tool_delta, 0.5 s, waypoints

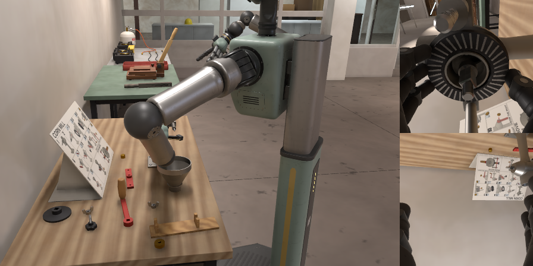R 29 298 1816, -68 66 -32, 43 1 -90, 126, tips 0 -75 145, 23 74 147, 0 74 147, -23 74 147. L -173 496 1372, -14 -2 99, -17 98 -1, 85, tips 0 53 145, 23 -45 146, 0 -50 146, -23 -44 146. Base. Camera 696, 0 36 93, 100 -1 0

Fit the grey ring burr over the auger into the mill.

R500500500500500500500 L500500501500500500519t500510500i500486500m500489500r500486500 B500500500
